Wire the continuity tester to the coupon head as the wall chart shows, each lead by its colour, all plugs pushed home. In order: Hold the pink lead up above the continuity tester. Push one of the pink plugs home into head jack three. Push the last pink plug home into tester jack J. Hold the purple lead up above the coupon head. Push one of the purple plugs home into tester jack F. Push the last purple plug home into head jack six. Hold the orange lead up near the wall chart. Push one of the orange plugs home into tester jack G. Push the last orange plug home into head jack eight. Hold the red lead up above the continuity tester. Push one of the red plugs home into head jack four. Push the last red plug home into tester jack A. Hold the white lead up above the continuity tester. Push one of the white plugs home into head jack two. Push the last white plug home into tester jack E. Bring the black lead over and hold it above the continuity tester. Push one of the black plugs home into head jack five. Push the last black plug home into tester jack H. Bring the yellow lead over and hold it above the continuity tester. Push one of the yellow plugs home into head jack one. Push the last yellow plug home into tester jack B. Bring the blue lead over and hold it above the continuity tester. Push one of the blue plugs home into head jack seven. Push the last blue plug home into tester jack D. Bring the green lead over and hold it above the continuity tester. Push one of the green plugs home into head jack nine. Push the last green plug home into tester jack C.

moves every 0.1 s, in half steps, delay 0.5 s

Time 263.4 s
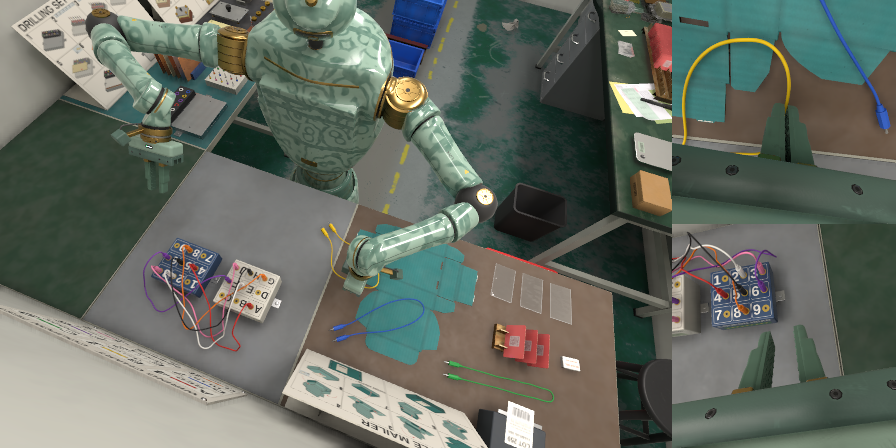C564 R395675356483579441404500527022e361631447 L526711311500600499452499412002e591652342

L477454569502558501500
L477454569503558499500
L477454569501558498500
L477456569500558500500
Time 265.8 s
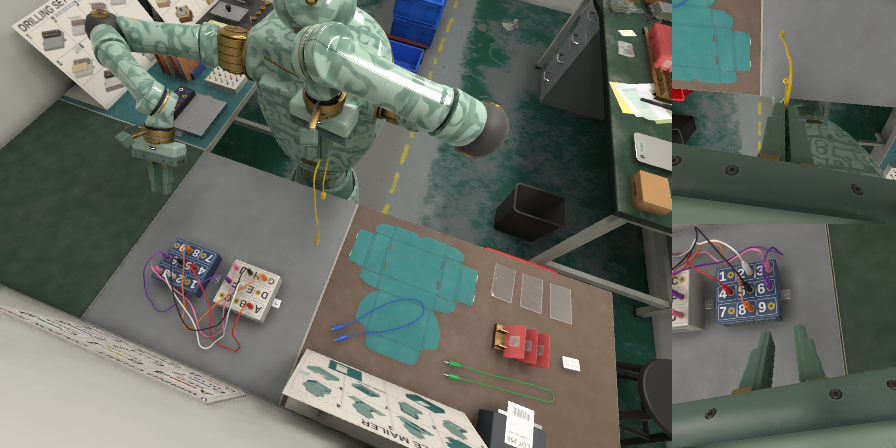C564 R403676354490579439401500516022e361631444 L495628347501600500418500557002e564598345

R622518471500450500500e535494415 L446512470499538502500
R621520473498450499500 L455536474499532502500
R614526474499454497500 L463556480499526502500
R587544479499464497500 L472558485499520502500
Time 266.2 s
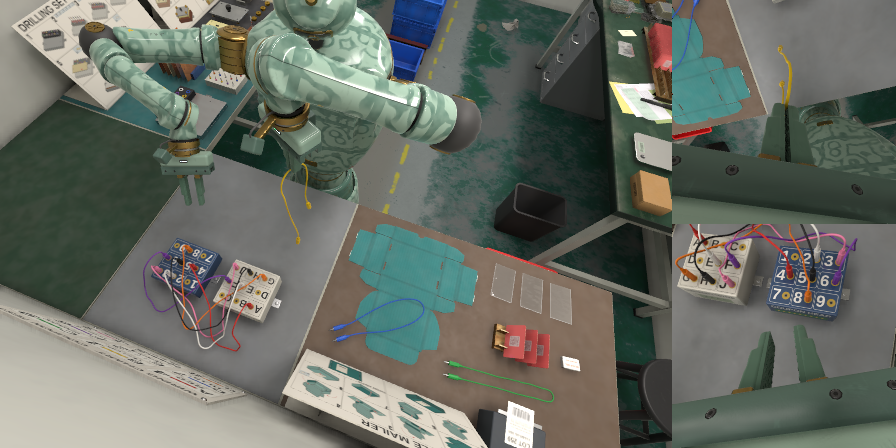C564 R429680347512579440402500480022e365630427 L481628339501600500442500581002e550596346

R559558488498474499500 L481550489500514500500
R530556497498486499500 L487538494500508500500
R511546501 L494526499
R502528501 L499514502
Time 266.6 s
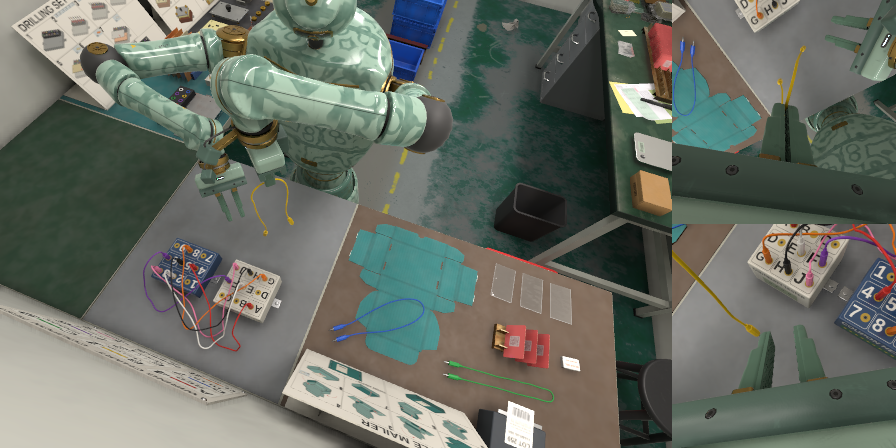C564 R451685342530579447413500451022e374630409 L472635334500600500460500592002e540599344

R500508500
hold
hold
hold
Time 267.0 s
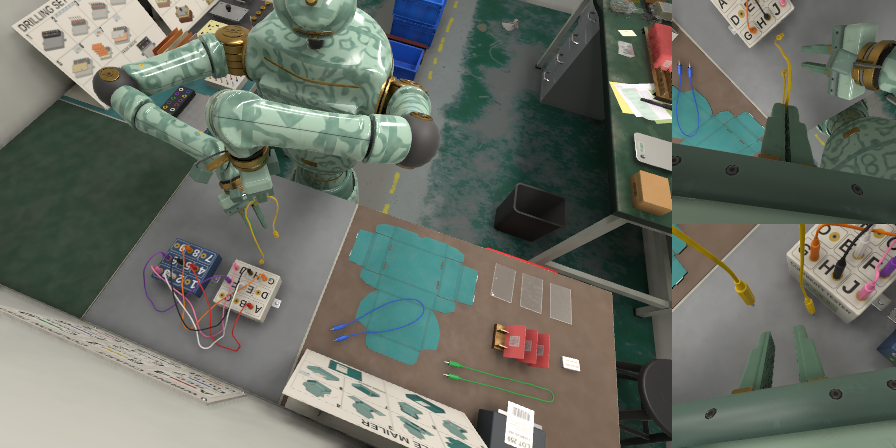C564 R460697340536579450419500441022e378638402 L469644332501600500467500594002e538604341

hold
hold
hold
hold
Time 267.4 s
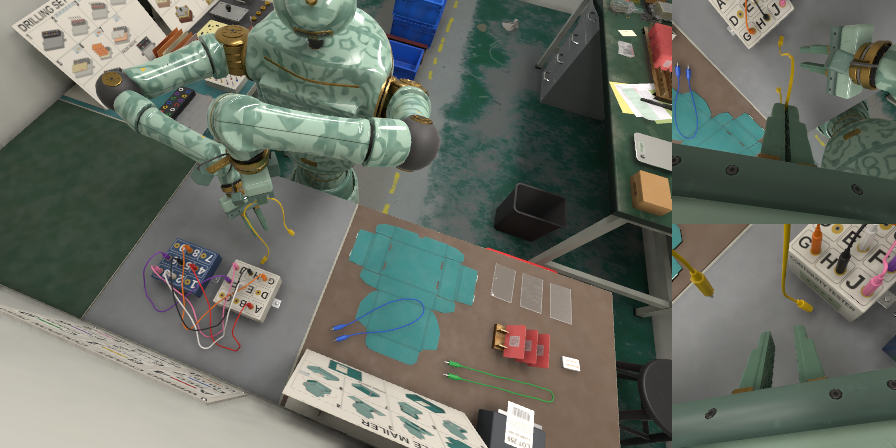C564 R460698340537579450419500441022e378639402 L469644332500600500467500594002e539605341

hold
L488498488
L474498475
L470500470
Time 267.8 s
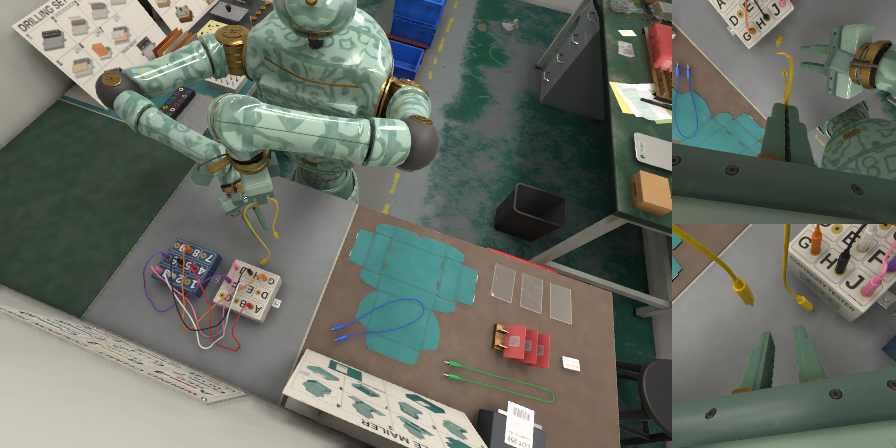C564 R460698340537579450419500441022e378639402 L469644332500600500467500594002e539605341

L472498471
L482488481
L492476494
L498472499
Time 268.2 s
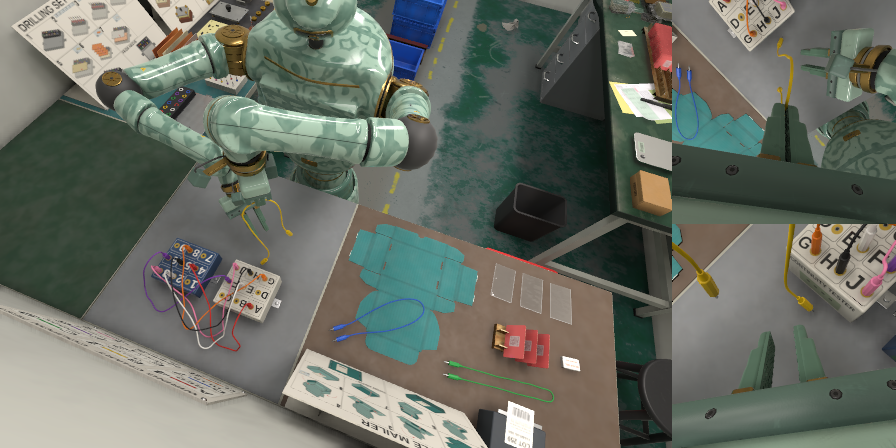C564 R460698340536579450419500441022e378639402 L467644329501600500467500594002e535604342

L501474503
hold
L501494503
L505498504
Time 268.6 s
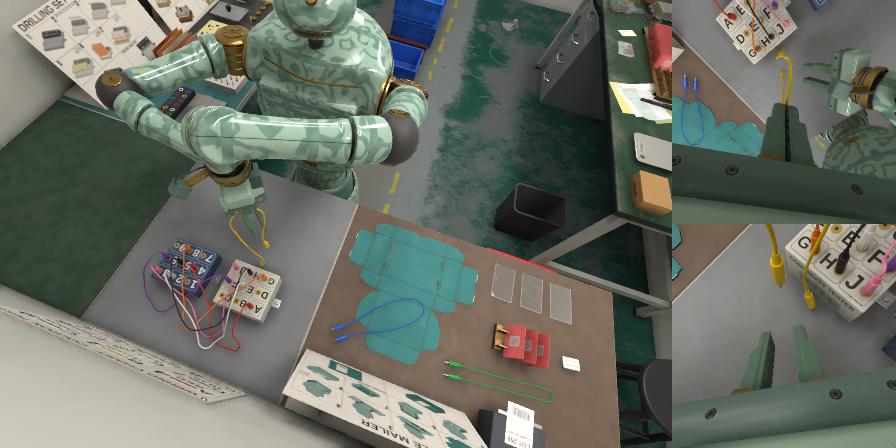C564 R460698340536579450419500441022e378639402 L462642325500600500467500594002e530603344

L509498509
L512498512
L515498516
L515498516
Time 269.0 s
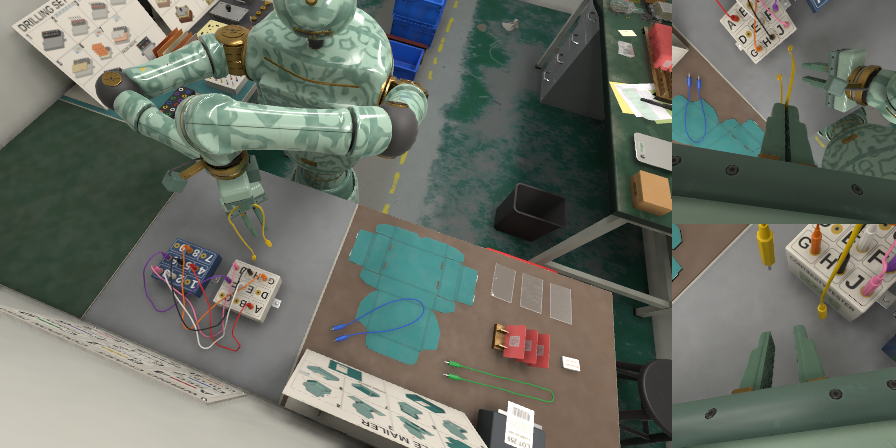C564 R460698340537579450419500441022e378639402 L462638325500600500467500594002e529601346

L515498516
L515500516
L515500516
L515500516
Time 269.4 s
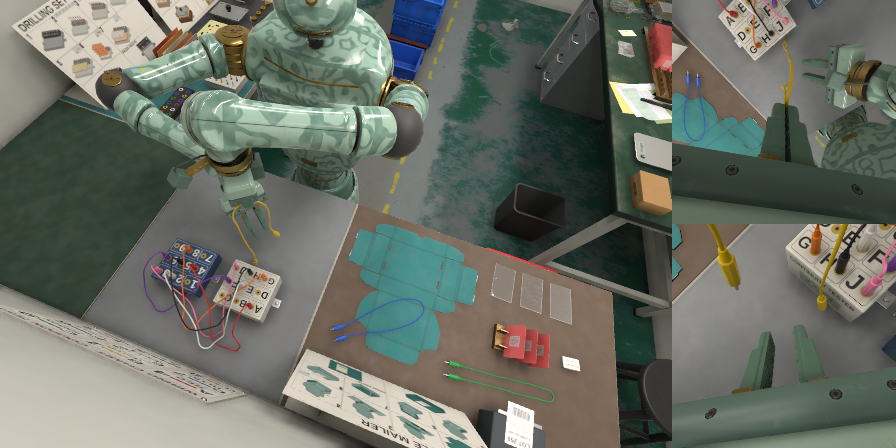C564 R460698340537579450419500441022e378639402 L465638328500600499467501594002e532601345

L515500516
L514508513
L510516511
L506520507
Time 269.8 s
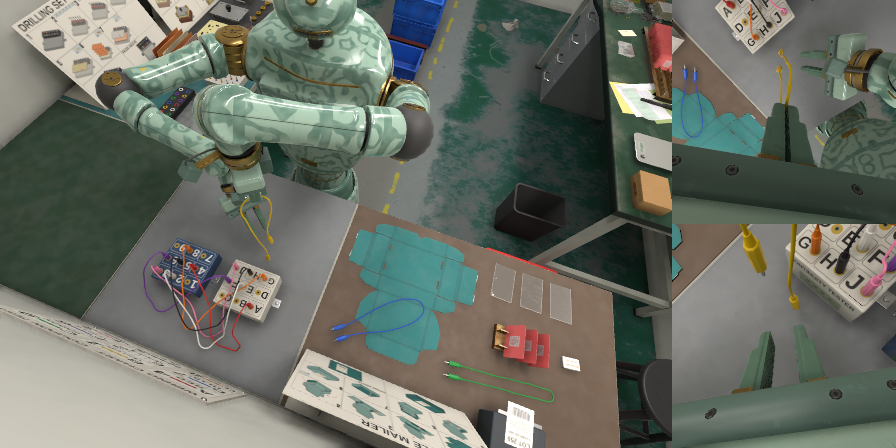C564 R460698340537579450419500441022e378639402 L468638331500600500467501594002e536601344

L503518504
L501510503
hold
hold
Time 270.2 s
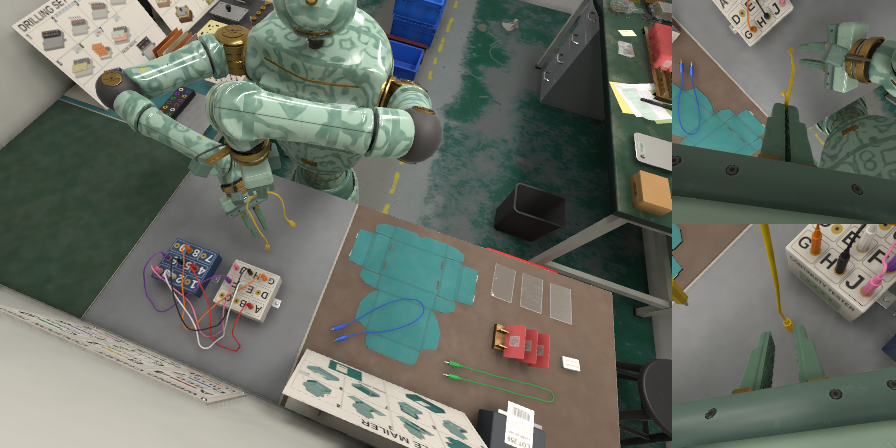C564 R460698340537579450419500441022e378639402 L470640333500600500467500594002e540602342

L500500500
hold
hold
hold
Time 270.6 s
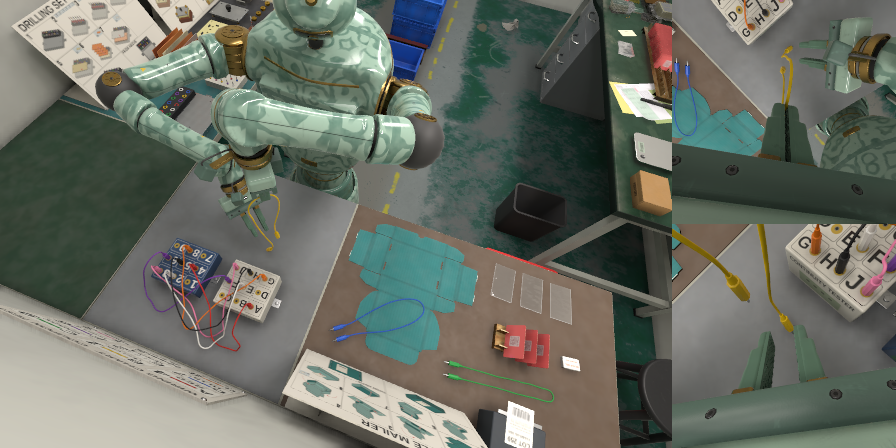C564 R460698340537579450419500441022e378639402 L470643334500600500467500594002e540603341

hold
L493496506
L487496509
L483496512
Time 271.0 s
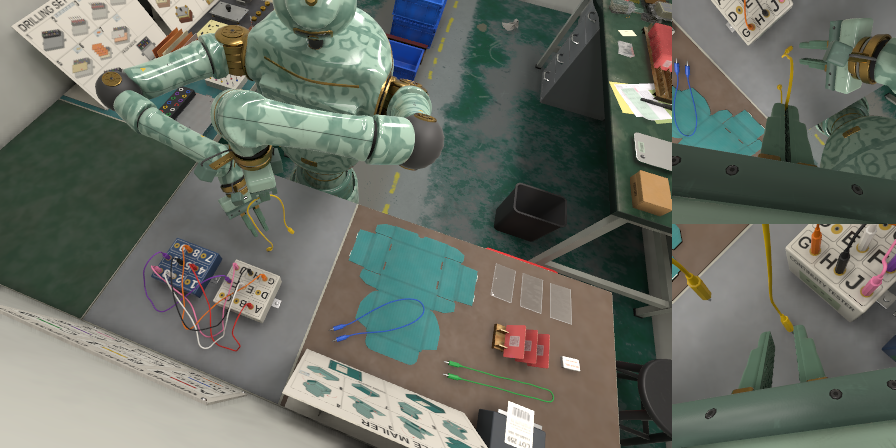C564 R460698340537579450419500441022e378639402 L470643334500600500467500594002e540604341

L483496512
L490498507
hold
hold
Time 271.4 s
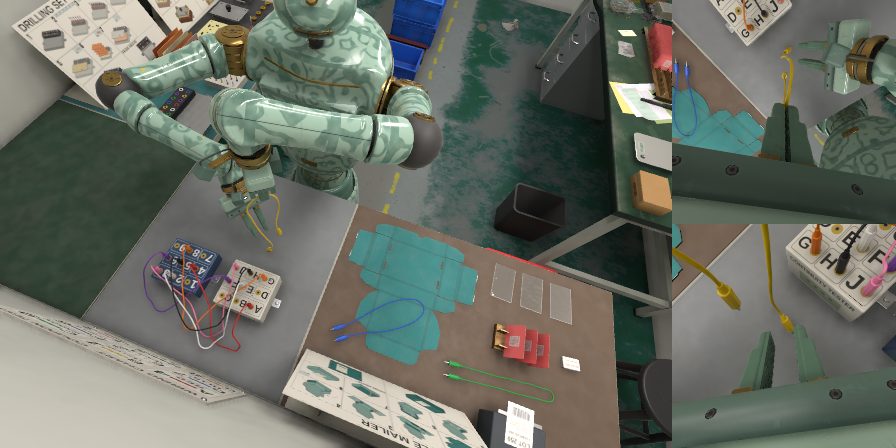C564 R460698340536579450419500441022e378639402 L469643334500600500467500594002e539603342

hold
hold
hold
hold
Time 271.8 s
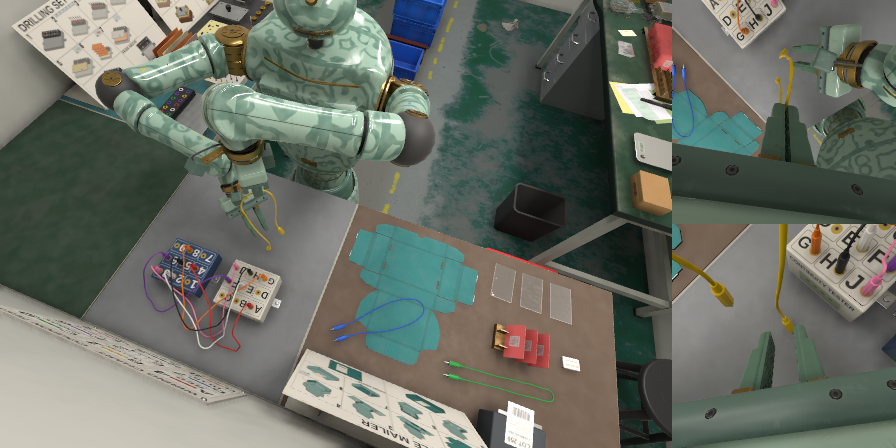C564 R460698340537579450419500441022e378639402 L467643336500600500467500594002e536603342

hold
hold
hold
hold
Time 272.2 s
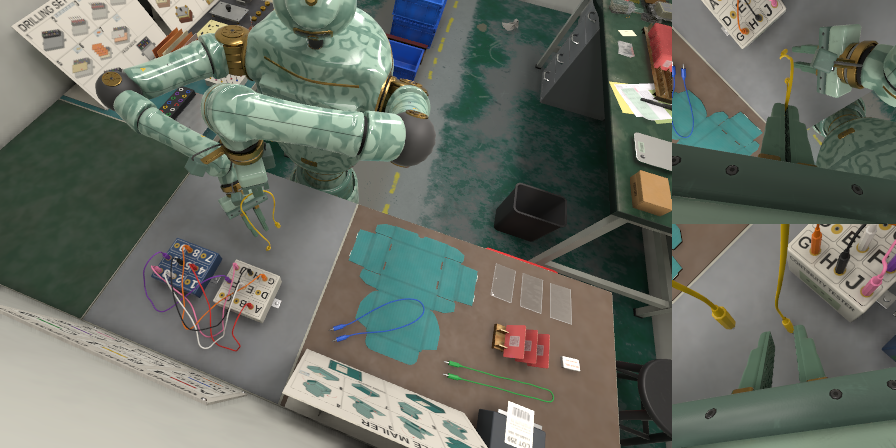C564 R460698340537579450419500441022e378639402 L467643336500600500467500594002e536603342

hold
R504508495507500510512
R508520488512500521500
R514530480519500531500
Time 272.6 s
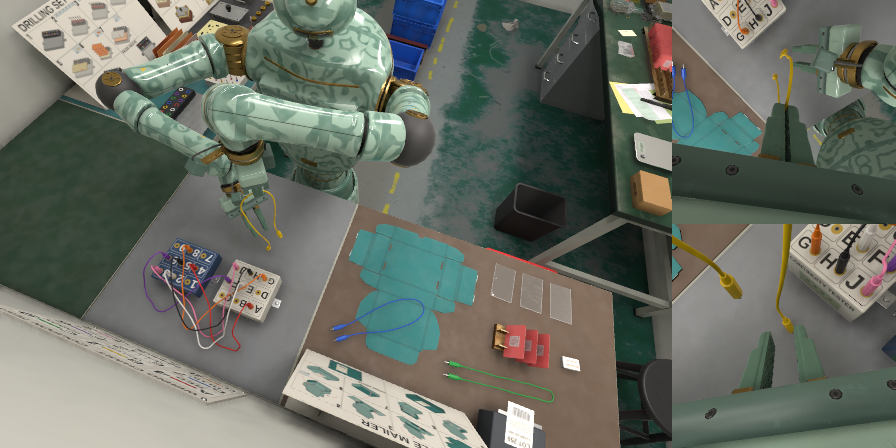C564 R460698340537579450419500441022e378639402 L467643336500600500467500594002e536603342

R515536478521500536500
R514538480517500530500
R510538483511500518500
R507538486505500509500
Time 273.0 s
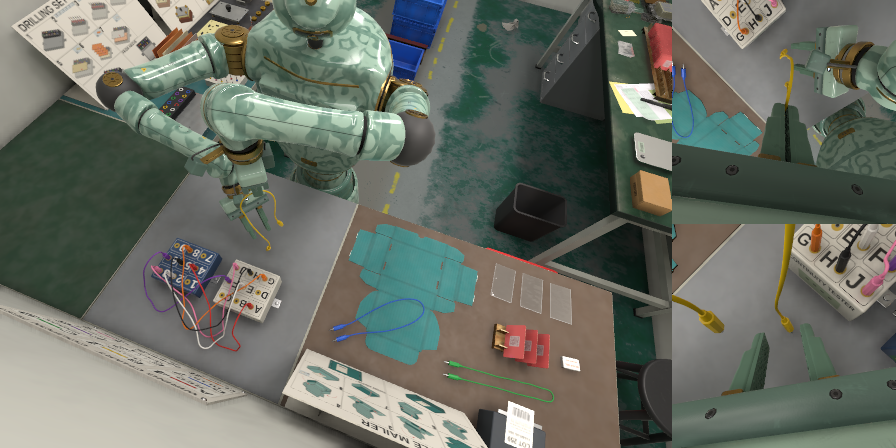C564 R460700338531583454419497441034e382636398 L467643336500600500467500594002e536603342

R505534489
R503518495500500500500
R501504498
hold
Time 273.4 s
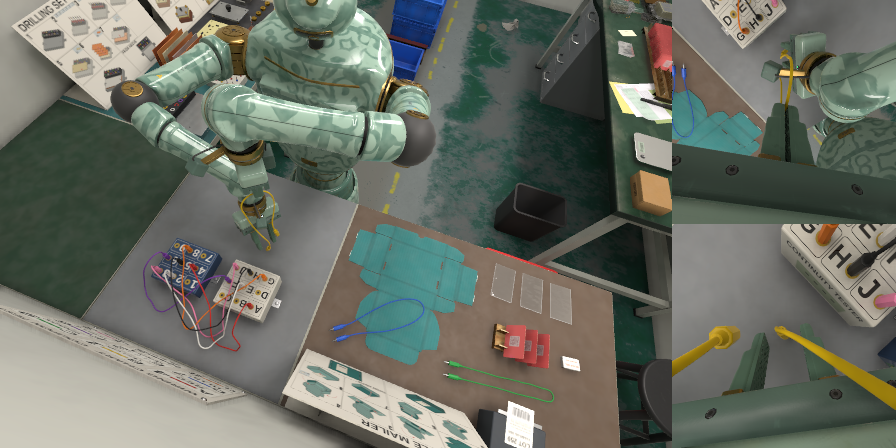C564 R463709334512593465421488440034e396633386 L467643336500600500467500594002e536603342

hold
hold
hold
hold
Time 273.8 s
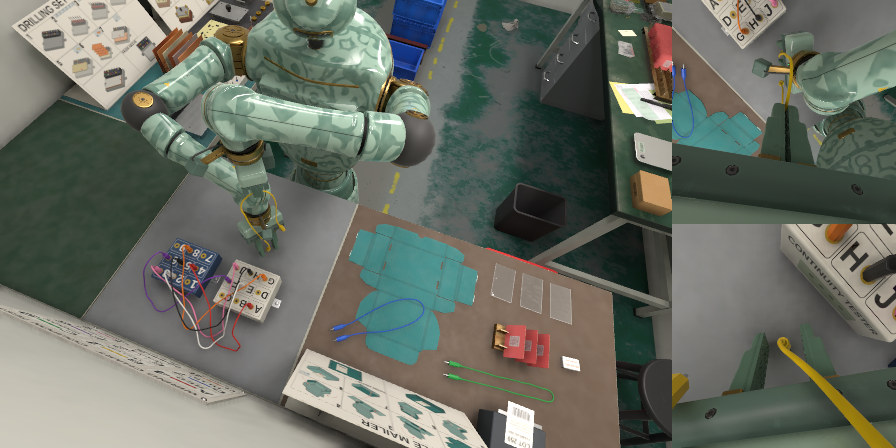C564 R464713332511593466421487440034e399636384 L467643336500600500467500594002e536603342

R501500503500500500466
hold
hold
R500498500
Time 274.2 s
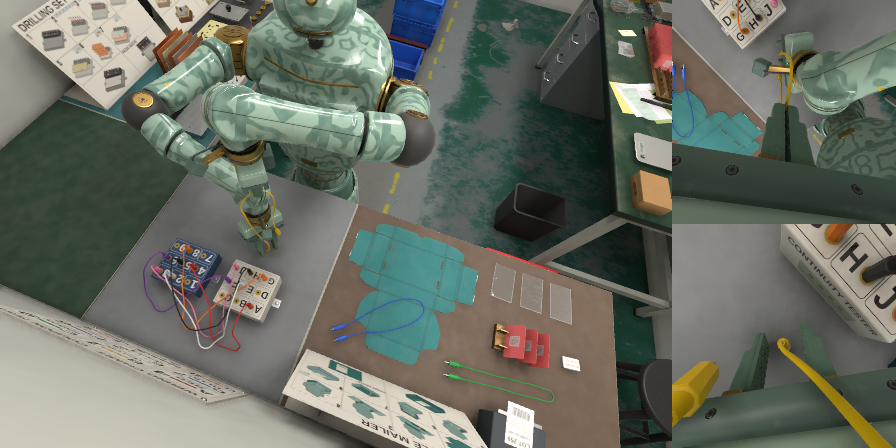C564 R464713332511593466421487440034e399636384 L467643336500600500467500594002e536603342

hold
hold
hold
hold
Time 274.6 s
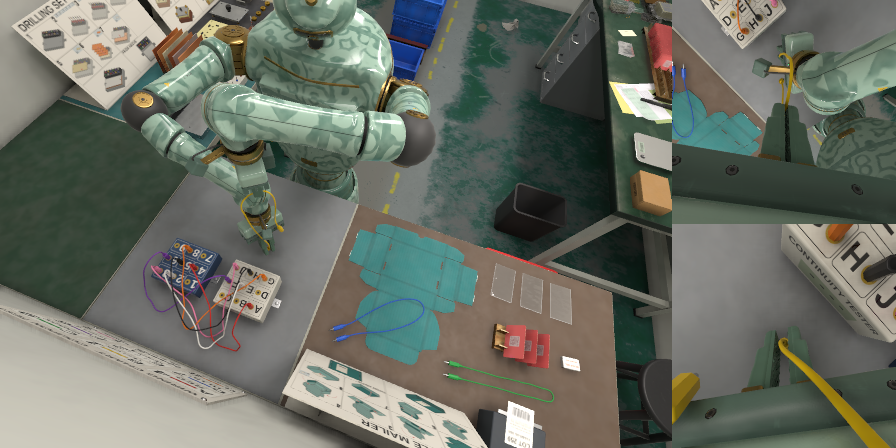C564 R464713332511593466421488440010e399636384 L467643336500600500467500594002e536603342

hold
hold
R495478502 L499478502
R486454502498504499500 L500458500
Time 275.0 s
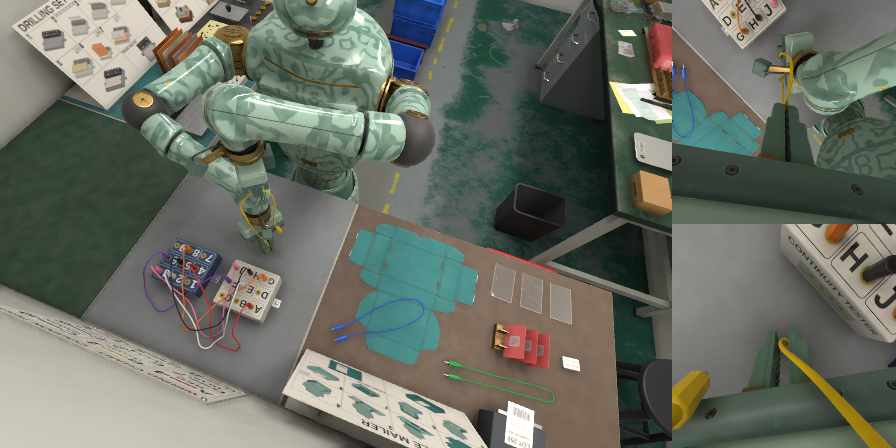C564 R464713332511593466421488440010e399636384 L467643336500600500467500594002e536603342

R467436504494510495500 L498448499
R447430504491514491500 L498446495
R434428504491516491500 L496454489
R429428505491518491500 L498468486
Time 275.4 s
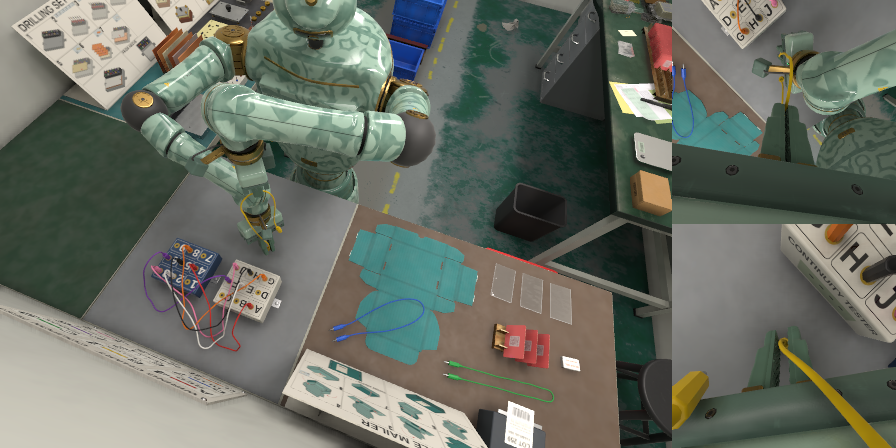C564 R463710332511593466421487440010e398635385 L467640336500600500467500594002e536602343

R431432501489520490500 L499486484
R431438492490518489500 L497504483
R430452476490518489500 L498534481
R431466459489518490500 L498560481
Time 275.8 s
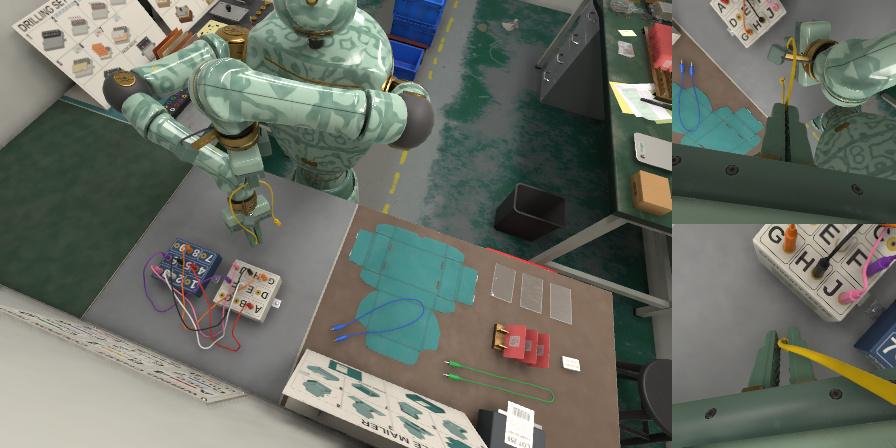C564 R451695333513590458414489450010e388627394 L466629334500600500467500594002e534596348

R432482442489518490500 L500584482
R431492430488518492500 L499598484e511564459
R431498426486520491500 L499600488
R433500427487518490500 L498592495
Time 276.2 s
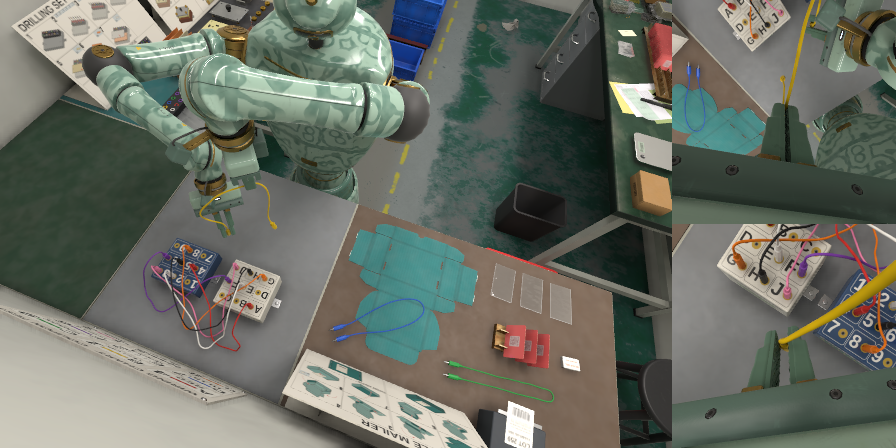C564 R438684331514586450408492461010e377624406 L466632330500600500467500594002e532597348

R443510438490514493500 L500572500
R458524454491512496500 L502550501
R477544474495508497500 L502534501
R492560489 L502524501
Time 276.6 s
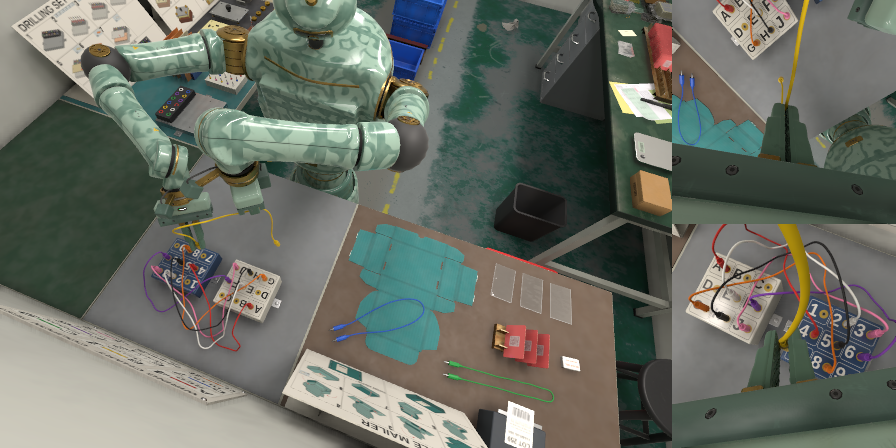C564 R421681314512580441403497477010e375629408 L465655326501600500467500594002e534609340

R501560498 L501514503
R503548504
R503526504
R501508503498500499500
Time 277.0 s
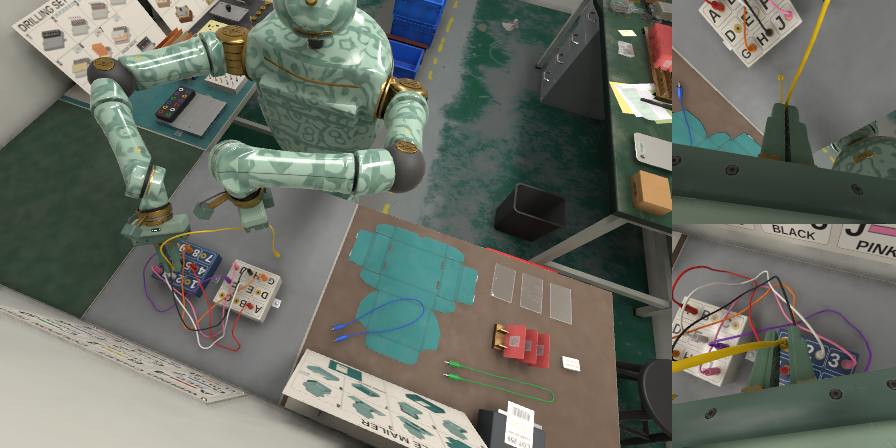C564 R413689305511577437401500484010e375635405 L465665326500600500467501594002e536617336

hold
hold
hold
hold
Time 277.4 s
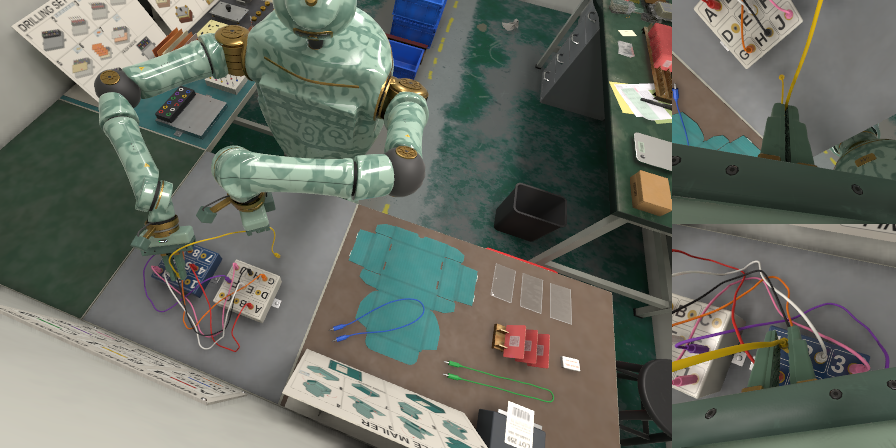C564 R413697305510576436401500484010e376640404 L465667327501600500467501594002e536618336

R503506499
R504514497
R504516497
R501514498499500502500
R500514500
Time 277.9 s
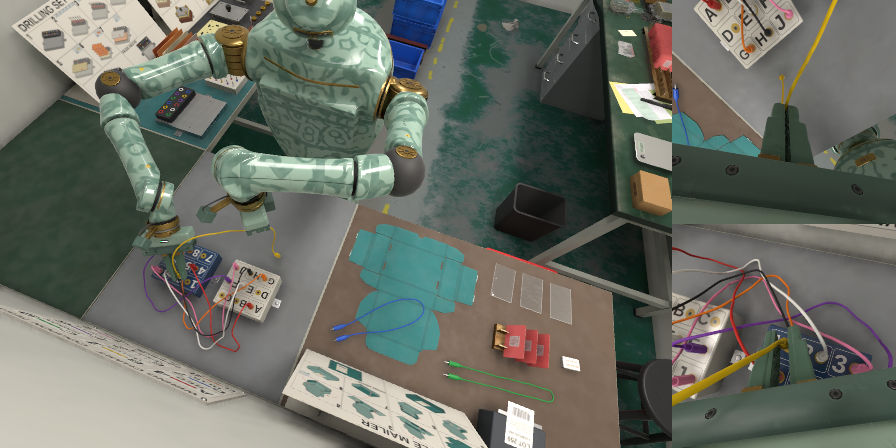C564 R413697305511576436401500484010e375641405 L465667326501600500467501594002e536618336

R499512502
R501508503
hold
hold
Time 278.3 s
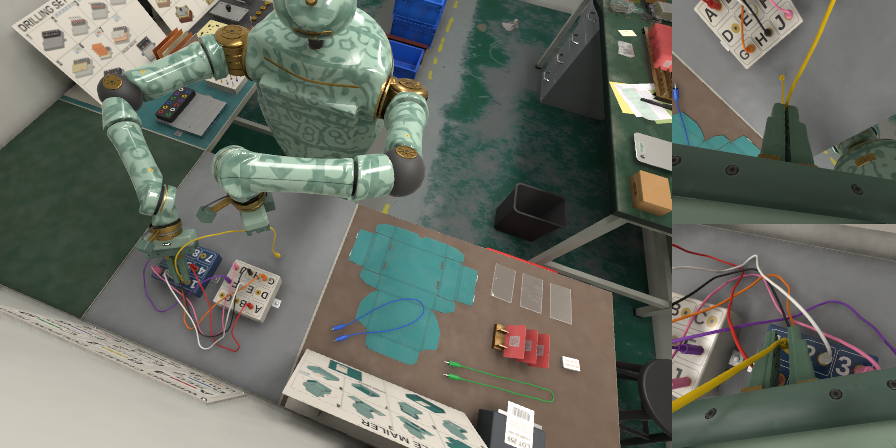C564 R413701304510576436401500484010e376642404 L465667326501600500467501594002e536618336

hold
R502508501
R502512501
R502516501
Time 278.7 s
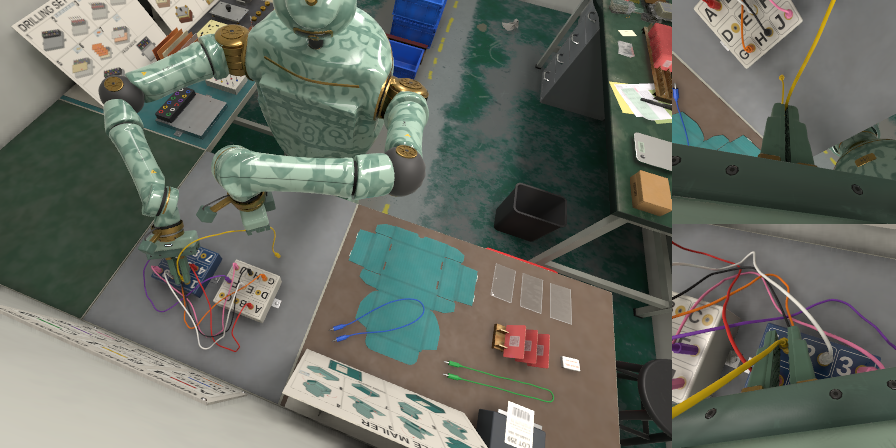C564 R413702305510576435401499484010e376643404 L465667327501600500467501594002e536618336

R502516501
R502520501503500499500
R502524501
L499500497
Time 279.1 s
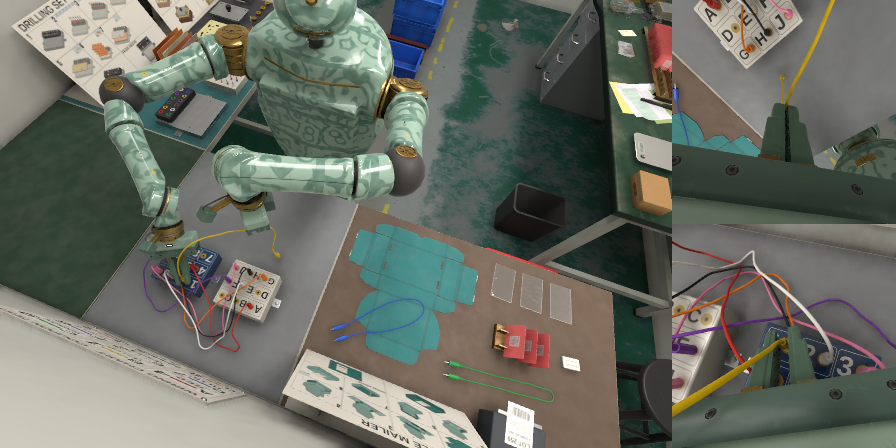C564 R413703305510576435401499484010e376643403 L465667327501600500467501594002e536618336

hold
hold
hold
R502508501
